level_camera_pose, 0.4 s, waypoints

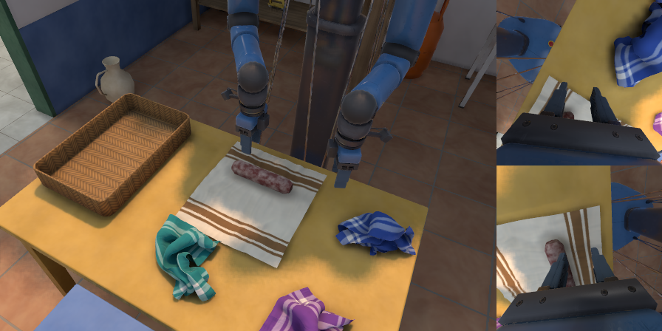R 21 734 787, 0 100 0, 48 0 88, 45. L 252 719 652, 0 100 0, -6 0 -100, 45. Base. Camera 810, 1 72 69, 100 -2 0
R505684447500600500548500588045 L563680413500600500494500400045 B500500500

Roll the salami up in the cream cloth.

R504689453500600500548500588038 L551688426500600500469500405039
